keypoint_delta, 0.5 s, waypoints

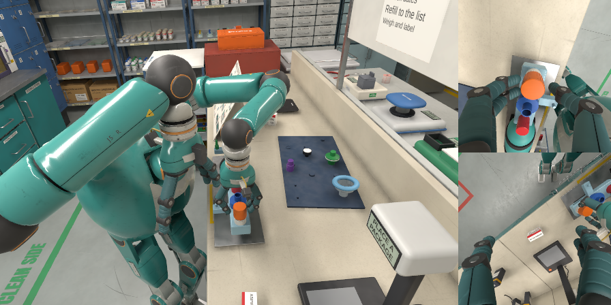R -91 369 408, 0 100 0, 51 0 86, 126, tips 0 -75 146, 12 74 147, -12 74 147. L 2 556 579, 0 100 2, -98 0 -21, 44, tips 0 31 145, 12 -30 146, -12 -30 147. Base. Camera 694, -2 54 84, 100 5 0

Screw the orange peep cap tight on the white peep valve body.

L502500500538500447456500550t500500500i500500500m500500500
